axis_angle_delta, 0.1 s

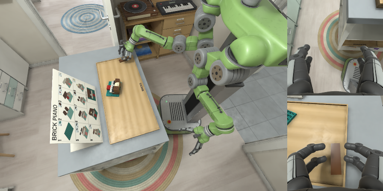R 596 -250 46, 59 24 -77, 38 -93 0, 43, tips 18 -30 130, 18 29 130, -18 30 130, -18 -30 131. L 168 421 -10, 52 16 -84, 27 -96 -2, 126, tips 18 74 147, 18 -74 147, -18 -74 147, -18 74 147. Base. Camera 451 547 835, -2 -48 -88, -100 4 1

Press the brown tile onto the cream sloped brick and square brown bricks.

right position: 0.1 0.1 -0.9; gripper: 4.3; thumb: 0.0 0.0 0.0; index: 0.0 0.0 0.0; middle: 0.0 0.0 0.0; ring: 0.0 0.0 0.0
left position: 0.0 0.0 0.0
base: 0.0 0.0 0.0
